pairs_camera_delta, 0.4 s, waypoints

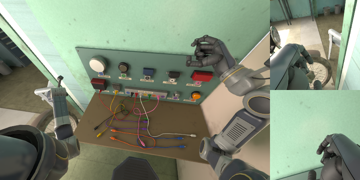R 185 -138 344, -81 -27 52, 42 -89 19, 24, tips 16 20 106, 16 74 107, 7 44 74, -10 40 66, -21 39 60. L -565 38 747, -9 18 98, 100 3 9, 25, tips 16 -20 106, 16 -75 107, 6 -43 74, -10 -40 66, -22 -39 59. Base. Camera 757, 0 -65 -76

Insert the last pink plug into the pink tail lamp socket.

R: position x=-30 y=+70 z=+47 rotation rx=-3.4 ry=-0.6 rz=-27.5 thumb thumb_x=+0 thumb_y=+0 thumb_z=+0 index index_x=+0 index_y=+0 index_z=+0 middle middle_x=+0 middle_y=+0 middle_z=+0 ring ring_x=+0 ring_y=+0 ring_z=-1 little little_x=+0 little_y=+0 little_z=+0 | L: position x=+0 y=+0 z=+0 rotation rx=+0.0 ry=+0.0 rz=+0.0 thumb thumb_x=+0 thumb_y=+0 thumb_z=+0 index index_x=+0 index_y=+0 index_z=+0 middle middle_x=-1 middle_y=+0 middle_z=+0 ring ring_x=+0 ring_y=+1 ring_z=-1 little little_x=+0 little_y=+0 little_z=-1 | base forward=+0 left=+0 turn_left=+0.0
